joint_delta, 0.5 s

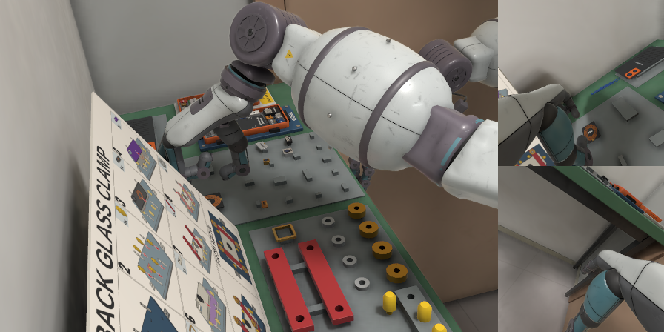R joints -16 13 -15 121 -6 -62 20, 351 -147 677, -9 -2 -100, 99 3 -9, 119, tips 21 -14 152, 30 130 154, 6 130 154. L joints 44 33 -45 105 16 -84 55, 703 147 902, 0 0 -100, -98 -18 0, 25, tips 24 -26 133, 25 -90 135, 9 -54 93. Torso joints 553. Base. Camera 585 902 1407, 6 -84 -54, -99 1 -11

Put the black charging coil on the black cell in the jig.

R500500500500499500500500t500500500i500500500m500500500 L498501501499499502500501t500501500i500500500m500500500 B500500500
